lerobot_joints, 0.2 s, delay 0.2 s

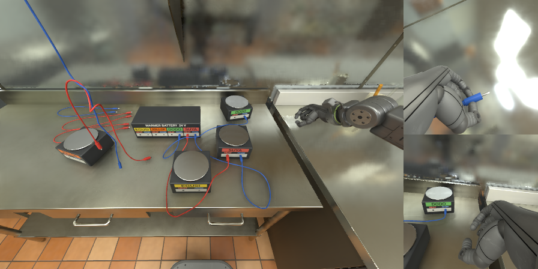R joints 94 81 -95 104 81 -40 58, 561 -356 210, 21 51 -84, 94 -34 3, 8, tips 15 24 90, 15 54 92, 6 36 62, -8 34 55, -18 33 50. L joints 133 57 -74 91 46 -58 145, 519 320 790, 80 -49 35, -52 -86 -2, 1, tips 14 -28 90, 16 -46 91, 5 -38 53, -9 -36 47, -19 -35 43. Torso joints 792. Base. Head 0 45. Camera 135 0 565, 71 0 -71, 0 -100 0
{"right_j1.pos": 93.6, "right_j2.pos": 80.8, "right_j3.pos": -94.5, "right_j4.pos": 103.9, "right_j5.pos": 81.1, "right_j6.pos": -40.1, "right_j7.pos": 58.2, "right_grip.pos": 10, "right_thumb_x.pos": 14.7, "right_thumb_y.pos": 24.3, "right_thumb_z.pos": 90.1, "right_index_x.pos": 14.5, "right_index_y.pos": 54.3, "right_index_z.pos": 91.5, "right_middle_x.pos": 5.7, "right_middle_y.pos": 36.2, "right_middle_z.pos": 62.4, "right_ring_x.pos": -8.4, "right_ring_y.pos": 33.8, "right_ring_z.pos": 55.3, "right_little_x.pos": -17.5, "right_little_y.pos": 33.0, "right_little_z.pos": 50.1, "left_j1.pos": 133.2, "left_j2.pos": 57.2, "left_j3.pos": -73.9, "left_j4.pos": 91.1, "left_j5.pos": 45.6, "left_j6.pos": -58.4, "left_j7.pos": 144.9, "left_grip.pos": 2, "left_thumb_x.pos": 14.1, "left_thumb_y.pos": -28.0, "left_thumb_z.pos": 90.0, "left_index_x.pos": 15.6, "left_index_y.pos": -46.2, "left_index_z.pos": 91.3, "left_middle_x.pos": 5.2, "left_middle_y.pos": -37.5, "left_middle_z.pos": 52.9, "left_ring_x.pos": -8.6, "left_ring_y.pos": -36.4, "left_ring_z.pos": 47.0, "left_little_x.pos": -18.6, "left_little_y.pos": -34.9, "left_little_z.pos": 42.7, "t1.pos": 792.3, "forward.pos": 0.0, "left.pos": 0.0, "turn_left.pos": 0.0, "pan.pos": -0.1, "tilt.pos": 44.9}

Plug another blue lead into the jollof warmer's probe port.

{"right_j1.pos": 93.6, "right_j2.pos": 80.9, "right_j3.pos": -94.5, "right_j4.pos": 103.9, "right_j5.pos": 81.2, "right_j6.pos": -40.1, "right_j7.pos": 58.1, "right_grip.pos": 11, "right_thumb_x.pos": 14.8, "right_thumb_y.pos": 24.2, "right_thumb_z.pos": 90.0, "right_index_x.pos": 14.0, "right_index_y.pos": 54.1, "right_index_z.pos": 91.4, "right_middle_x.pos": 5.7, "right_middle_y.pos": 36.4, "right_middle_z.pos": 62.1, "right_ring_x.pos": -8.5, "right_ring_y.pos": 33.8, "right_ring_z.pos": 55.5, "right_little_x.pos": -18.0, "right_little_y.pos": 33.1, "right_little_z.pos": 49.4, "left_j1.pos": 142.2, "left_j2.pos": 40.0, "left_j3.pos": -73.6, "left_j4.pos": 61.4, "left_j5.pos": 44.5, "left_j6.pos": -53.2, "left_j7.pos": 132.0, "left_grip.pos": 0, "left_thumb_x.pos": 15.4, "left_thumb_y.pos": -35.3, "left_thumb_z.pos": 86.9, "left_index_x.pos": 16.7, "left_index_y.pos": -39.3, "left_index_z.pos": 87.4, "left_middle_x.pos": 5.2, "left_middle_y.pos": -37.7, "left_middle_z.pos": 53.6, "left_ring_x.pos": -9.0, "left_ring_y.pos": -35.7, "left_ring_z.pos": 47.4, "left_little_x.pos": -18.3, "left_little_y.pos": -34.9, "left_little_z.pos": 42.6, "t1.pos": 792.5, "forward.pos": 0.0, "left.pos": 0.0, "turn_left.pos": 0.0, "pan.pos": -0.1, "tilt.pos": 45.0}
